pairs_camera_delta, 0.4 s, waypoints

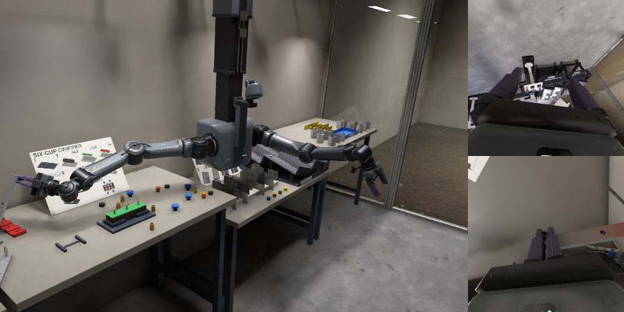R -891 98 1512, -97 -24 1, -24 95 -18, 10. L 737 159 1824, 52 83 22, 62 -54 57, 94. Base. Camera 1658, 5 -95 -31

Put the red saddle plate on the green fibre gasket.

R: position x=+36 y=-10 z=+12 rotation rx=+2.1 ry=+6.0 rz=-0.5 grip=-10 | L: position x=+0 y=+0 z=+0 | base forward=+0 left=+0 turn_left=+0.0
